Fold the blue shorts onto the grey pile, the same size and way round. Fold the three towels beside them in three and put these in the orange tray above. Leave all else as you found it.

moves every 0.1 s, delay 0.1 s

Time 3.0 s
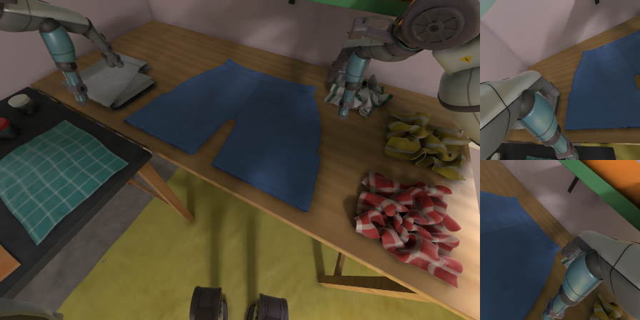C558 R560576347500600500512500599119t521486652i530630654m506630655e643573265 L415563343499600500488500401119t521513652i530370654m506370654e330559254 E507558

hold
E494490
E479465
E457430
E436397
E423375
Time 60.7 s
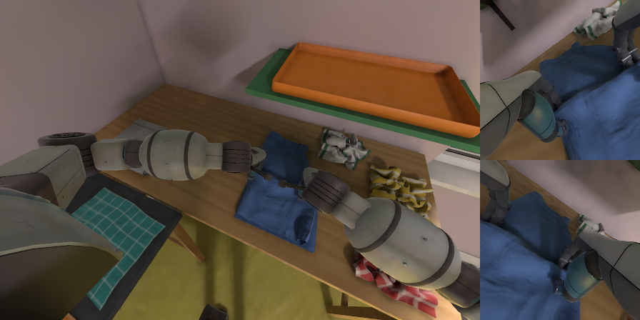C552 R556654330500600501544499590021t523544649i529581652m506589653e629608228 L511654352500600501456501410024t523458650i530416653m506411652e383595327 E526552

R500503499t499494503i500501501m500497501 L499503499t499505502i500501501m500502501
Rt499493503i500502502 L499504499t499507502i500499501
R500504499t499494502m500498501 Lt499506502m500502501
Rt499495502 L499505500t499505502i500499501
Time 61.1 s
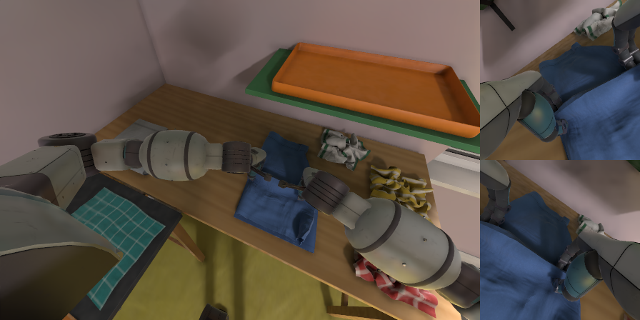C551 R556654330500600501544499590022t522541651i529580653m506587653e629608228 L511654352500600501456501410025t522461651i530418653m506414653e383595327 E526552

Rm500497501 Lt499505502m500501501
Rt499495501i501503500m500498500 Li500498501
Rt499492501i501506501m500501500 L499505500t499507501i500495501m500498500
Rt499487501i500509501m500505500 Lt499511501i500492501m500496500
Rt499487501i500510501m500506500 L499505500t500511501i500492501m500495501
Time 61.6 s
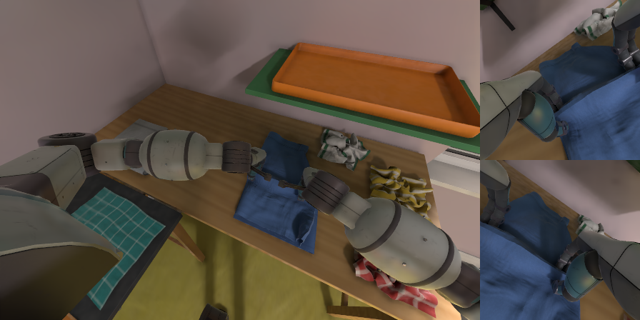C551 R556654330500600501544499590027t522537652i530582654m506586654e629608228 L511654352500600501456501410030t522465652i530416654m506413654e383595327 E526552

R500504500t500487501i500509501m500505501 Lt500511501i500492501m500495501
Rt500489501i500508501m500504501 L499504501t500509501i500493501
Rt500490501 Lt500508500i500493500m500497500
Rt500492501i500505500m500503501
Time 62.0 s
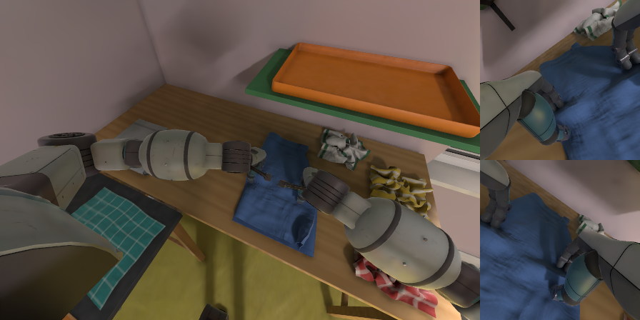C551 R556654330500600501544499590042t521527652i530590654m506590654e629608228 L511654352500600501456501410043t522474653i530411655m506409654e383595327 E526552

Rt500498501i500501500m500502501 Lt499500500i500499500m500499500
R501504500t500508500i500495500m500498500 Lt500490500i500506500m500503500
Rt501518497i500488498m500495499 L500505501t501480497i500513498m500506499
Rt502528493i500483496m500492498 Lt502471493i500519496m500509498
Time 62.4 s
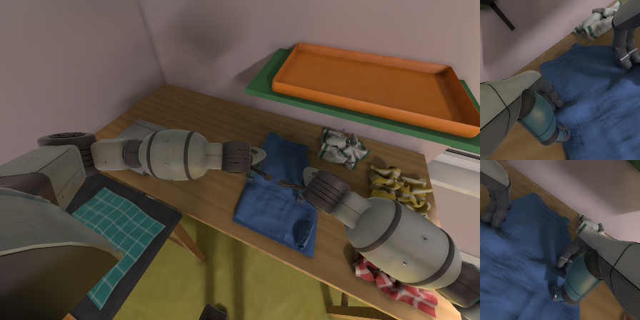C551 R556654330500600501544499590042t522528653i530589654m506590654e629608228 L511654352500600501456501410041t522472653i530411654m506410654e383595327 E526552

Rt502527493i500483496m500490498 Lt502474493i500517496m500509498
Rt501514496i500490498 Lt501486496m500507499
R500503500t500502500i500497500m500496500 Lt500499501i500504500
Rt499496502i500500501m500499501 Lt499504502i500501501m500501501
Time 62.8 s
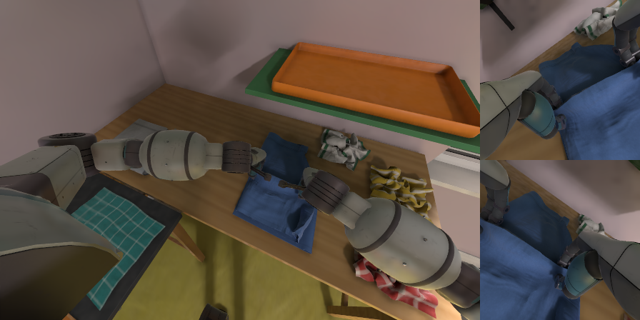C552 R556654330500600501544499590006t523551648i530574652m506580652e629608228 L511654352500600501456501410008t523450648i530424652m506419652e383595327 E526552

R500504500t499494503i500501502 L499504500t499506502i500500501
Rt499493503i500502501m500500501 L499505500t499506502m500500501
R500505500t499494502i500503501m500499501 Lt499505502i500499501m500500501
Rt499494502i500503501 Lt499505502i500498501
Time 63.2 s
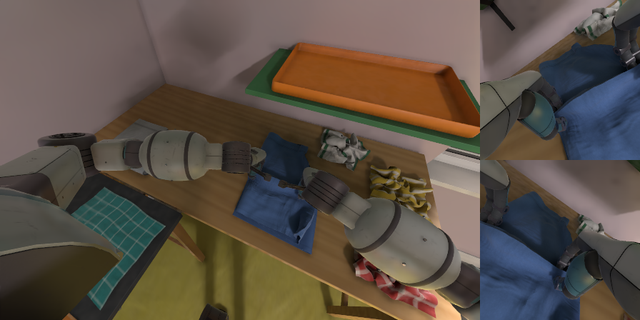C551 R556654330500600501544499590012t522545651i530575653m506580653e629608228 L511654352500600501456501410014t522457651i530424653m506420653e383595327 E526552

R500505500m500500501 Li500497501m500499501
Rt499493502i500504501m500502501 Lt499506501i500496501m500498501
Rt500490502i500507501m500503501 L500505500t499509501i500494501m500497501
R500504500t500489502i500507502m500504501 Lt499509502i500493501
Rt500489502i500507502 L500504501t500508502i500493501m500497501
Rt499490501i501506501m500503501 Lt500508502i500493502m500497501
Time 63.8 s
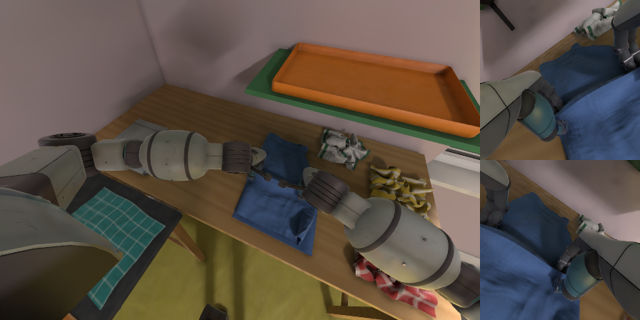C551 R556654330500600501544499590021t522539652i529580654m506581654e629608228 L511654352500600501456501410022t521462652i530421654m506418654e383595327 E526552

Rt499491501 L499505501t500508501i500494501
Rt500492501i501505501m500502501
Rt500499501i500500501m500499501 L499505500t500501500i500499500
Rt500506499i500497499m500499499 Lt500493499i500504500m500502500
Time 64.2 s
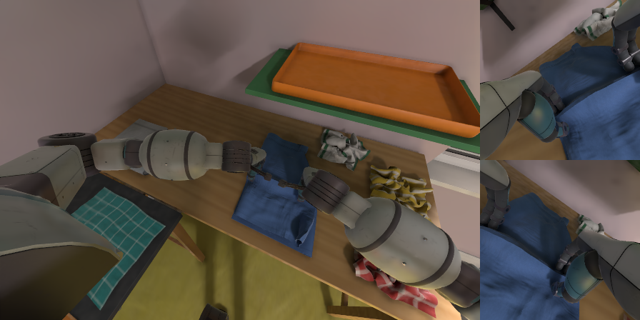C551 R556654330500600501544499590029t521533653i530583654m506583654e629608228 L511654352500600501456501410030t521467653i530417654m506416654e383595327 E526552

Rt501516496i499490497m500495498 Lt501484497i500509498m500504499
R500504500t502522494i499486496m500493498 Lt502476493i500515496m500507497
Rt503523493i499486496m500492498 L500504501t503475491i500516495m500508497
R500503500t502517494i500489496m500493498 Lt502482493i500513496m500507498
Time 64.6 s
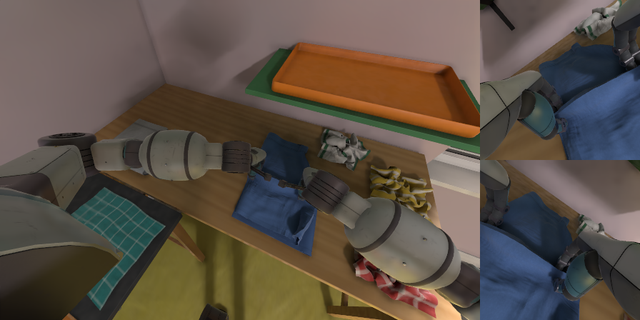C551 R556654330500600501544499590009t522547650i529574652m506579653e629608228 L511654352500600501456501410011t522454650i530425653m506420653e383595327 E526552

Rt501513496i500490497m500495499 L499504500t501487495i500511496
R501504499t501509497i500492498 Lt501488496i500510497
Rt501506499i500494499m500497500 Lt501491498i499508498m500503500
Rt500502500i500496500m500498500 Lt500495499i499506499
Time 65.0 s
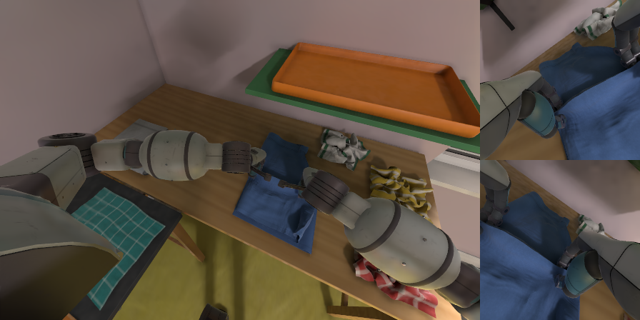C551 R556654330500600501544499590003t523551650i529573652m506575652e629608228 L511654352500600501456501410005t523450649i530426653m506423652e383595327 E526552

R500505500t500503499i500495499 L499505500t501490497i500509497m500505499
Rt500503499i500496499m500497500 Lt501490497i500509497
Rt501510497i500492498m501495499 Lt502483494i500514496m500507498
Rt502519493i500486495m501492498 Lt502481493i500515495m500508498
Rt502520492i500485494m501492497 Lt502480492i500516494
R500504500t502520492m500492497 L499505500t502479492i499517494m501509497
Rt502521492i499484494m500492497 Lt502479491
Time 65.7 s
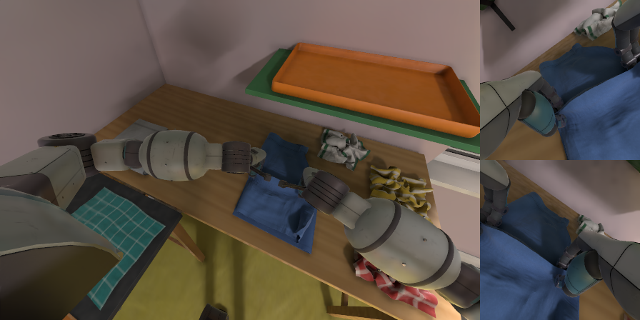C551 R556654330500600501544499590002t523550650i530572653m506574653e629608228 L511654352500600501456501410004t523450651i530427654m506425653e383595327 E526552

R500505500
Rm500492497 Lt502478491i500518494m500509497
Rt502521491i500483494m500491497 L499504500i500518493
hold
R501504499t502522491 L500505500t502477491i499519493m500509497
Ri500482493m501491496 Lm500509496
L499505500t502477490m500509496
R500505500t502523491 Lt502476490m501510496
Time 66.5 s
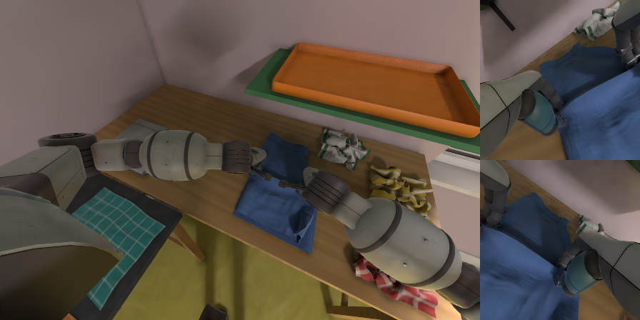C551 R556654330500600501544499590001t522550651i529572654m505572654e629608228 L511654352500600501456501410003t523450651i530427654m506426654e383595327 E526552

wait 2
Rt502523490 Li499519492
Rm501490496
R500503500 L499503500
R500500500 L499500500
R500495500i499481493 L499495501
R500489500 L500490501
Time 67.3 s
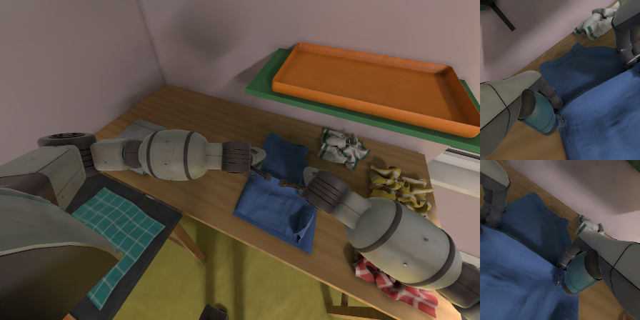C552 R556653330500600501544499590001t523551651i530572654m506571654e629608227 L511653351500600501456501410003t523450651i529427654m506427654e382595327 E526552

R500484499499500500500 L500484500
R500481499t502524490i501480492 L500481500
R501479500m500491496 L500480500
R500479500e504490508 L500480500499500501500
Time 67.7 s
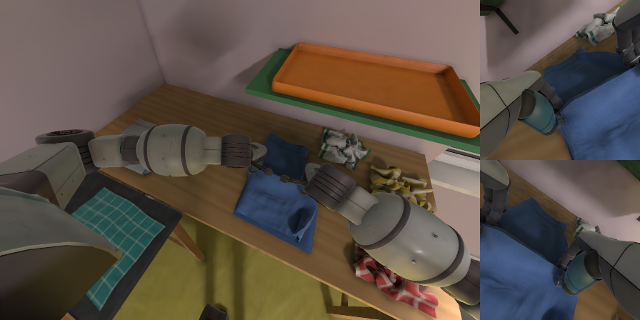C552 R556647330500600500544500590000t523550651i530571654m506571654e630607229 L510647352500600501456500410002t523450651i529427654m506427654e382594328 E526552

R500480500499499500500 L500480500
R500480500t502525489 L500479500
R501482500 L500482500e500491506
R500483500 L500483500
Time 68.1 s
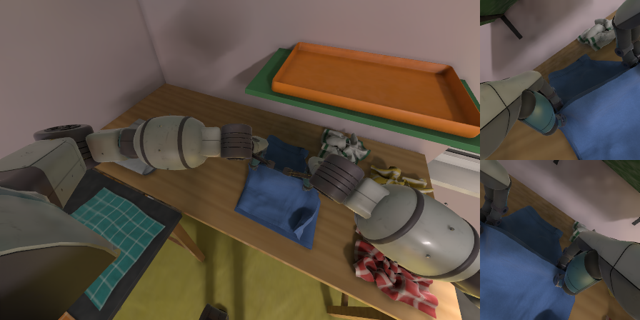C552 R556639330500600499543501590000t523550652i531571654m506570654e631603231 L510639351499600500456499410002t523450651i529427654m506427654e383591330 E526552

R500486500 L500486501499499500500
R500489500 L500490500
R500494500 L500494500
hold
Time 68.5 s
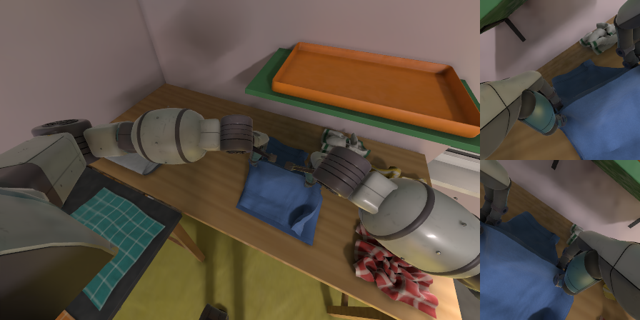C552 R556633330500600499543501590000t523550652i531571654m506570654e631601233 L510633352499600499457499410002t523450652i529427654m506427654e383588331 E526552

hold
R500500500 L500500500
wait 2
R500495499 L500495499
R500490499 L500490499
R500484499 L499483499
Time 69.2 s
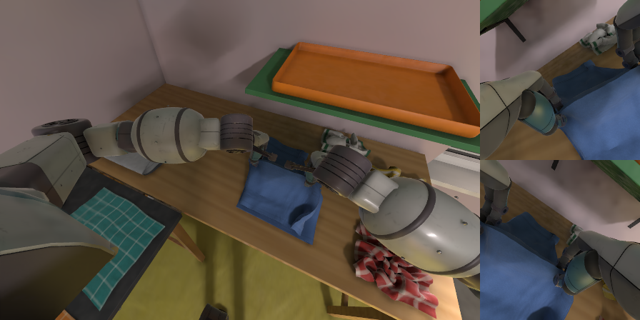C552 R556633330500600499543501590000t523550652i531571654m506570654e631601234 L510633352499600499457499410002t523450651i529427654m506427654e384588332 E526552

R499481499e503491507 L498480499501501500500
R498476499 L498476499
R498473499 L498473499
R498472499 L498472499
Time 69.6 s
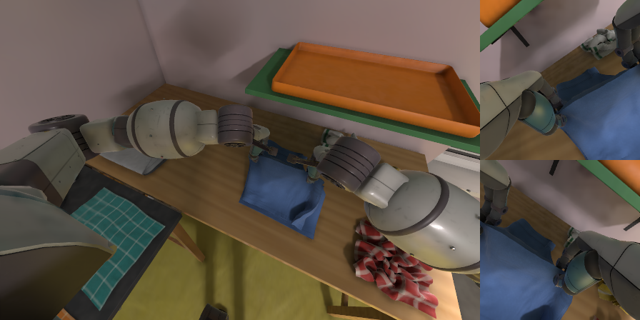C552 R555626329500600500543500590000t523550652i531571654m506570654e632598236 L510626351499600500456499410002t523450651i529427654m506427654e383585333 E526552

R498471500500501500500 L498472499500500500500e500486507
R497472499 L497472500
R497473500 L496472500500500499500
R496474500e500488514 L496473500
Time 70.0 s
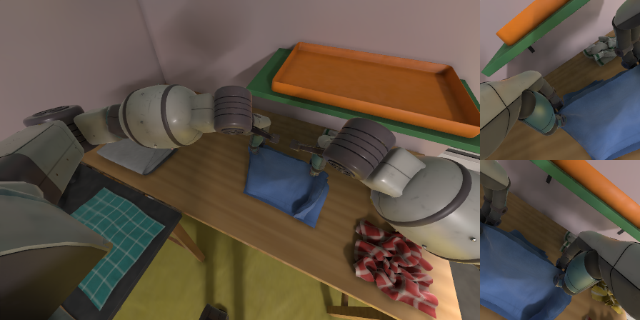C552 R554615329500600500544500590000t523550652i531571654m506570654e632595241 L509615351500600500456500410002t523450651i529427654m506427654e384580335 E526552

R495474501e500485516 L495474500
R493473502e502478519 L494473502
R491475502e503472521 L491475502
R489474503e504466522 L489474504
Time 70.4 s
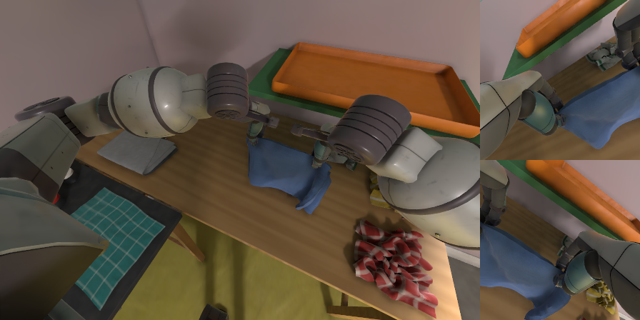C552 R552604329500600500544500590000t523550652i531571654m506570654e632589247 L507604351501600500456500410002t523450651i529427654m506427654e383576337 E526552

R487475504e502464523 L486475504
R485475505e500462524 L485475505
R484476506e498463524 L484476505
R485477506e498463521 L484478506
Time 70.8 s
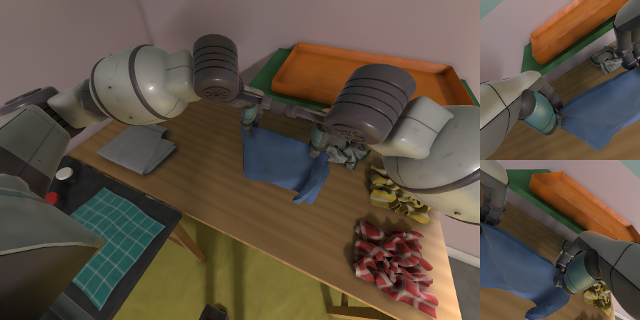C552 R548595331500600500544500590000t523550652i531571654m506570654e633575256 L503595352501600500456500410002t523450651i529427654m506427654e379570336 E526552

R486481505e498466518 L485481505
R489485504e498471513 L488485505
R492489503e498479509 L491489503
R496494502e499488505
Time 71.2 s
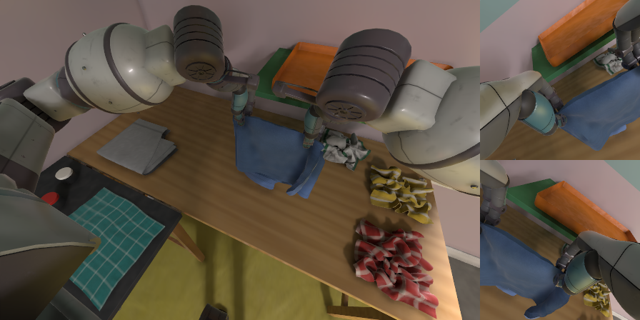C552 R542586333500600500544500590000t523550652i531571654m506570654e632561264 L497586355501600500456500410002t523450651i529427654m506427654e374565334 E526552

hold
L500500500
hold
R500499499
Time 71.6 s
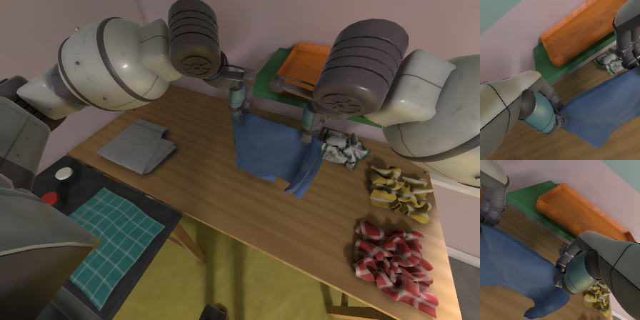C552 R541584334500600500544501590000t523550652i531571654m506570654e631558265 L495584355500600500456500410002t523450651i529427654m506427654e372564334 E526552

hold
hold
hold
R500499500
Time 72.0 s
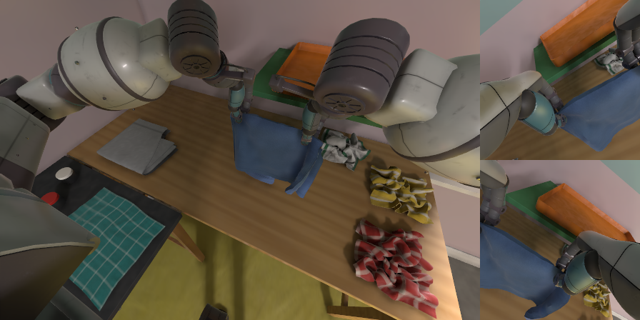C552 R541584333499600500544500590000t523550652i531571654m506570654e631558265 L495584355500600500456500410002t523450651i529427654m506427654e372564334 E526552

hold
hold
R500500499
hold
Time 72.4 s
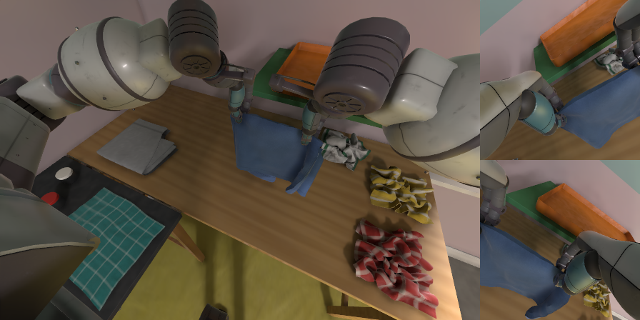C552 R540584333499600500544501590000t523550652i531571654m506570654e631558265 L495584355500600500456500410002t523450651i529427654m506427654e372564334 E526552

hold
hold
hold
hold
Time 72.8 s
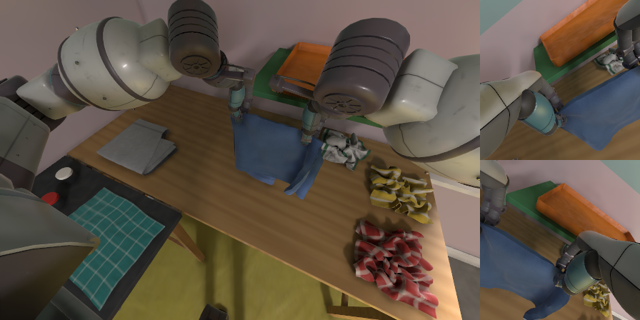C552 R540584333499600500544500590000t523550652i531571654m506570654e631558265 L495584355500600500456500410002t523450651i529427654m506427654e372564334 E526552

hold
hold
hold
hold
